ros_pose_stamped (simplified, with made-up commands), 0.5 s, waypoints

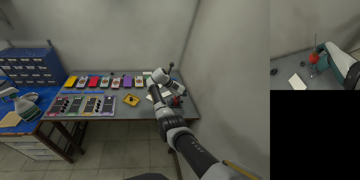R 568 -436 135, 34 -43 -84, -78 -62 0, 34, tips 14 22 124, 24 70 125, 6 72 125, -10 43 56, -22 42 51. Base. Head -13 42. Camera 86 -22 682, 71 -16 -69, -22 -98 0
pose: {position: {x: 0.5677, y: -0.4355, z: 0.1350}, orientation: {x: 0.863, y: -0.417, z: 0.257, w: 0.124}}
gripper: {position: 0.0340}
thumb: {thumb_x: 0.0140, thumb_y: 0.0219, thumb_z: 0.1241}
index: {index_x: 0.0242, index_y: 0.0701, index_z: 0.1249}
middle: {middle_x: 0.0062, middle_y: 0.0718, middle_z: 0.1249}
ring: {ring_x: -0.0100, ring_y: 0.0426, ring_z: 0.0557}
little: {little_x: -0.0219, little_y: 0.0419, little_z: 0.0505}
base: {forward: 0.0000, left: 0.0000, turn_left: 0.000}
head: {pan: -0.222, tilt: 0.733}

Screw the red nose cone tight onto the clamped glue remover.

pose: {position: {x: 0.5671, y: -0.4363, z: 0.1349}, orientation: {x: 0.894, y: -0.347, z: 0.265, w: 0.102}}
gripper: {position: 0.0429}
thumb: {thumb_x: 0.0136, thumb_y: 0.0173, thumb_z: 0.1242}
index: {index_x: 0.0241, index_y: 0.0745, index_z: 0.1251}
middle: {middle_x: 0.0062, middle_y: 0.0758, middle_z: 0.1251}
ring: {ring_x: -0.0104, ring_y: 0.0418, ring_z: 0.0566}
little: {little_x: -0.0214, little_y: 0.0416, little_z: 0.0507}
base: {forward: 0.0000, left: 0.0000, turn_left: 0.001}
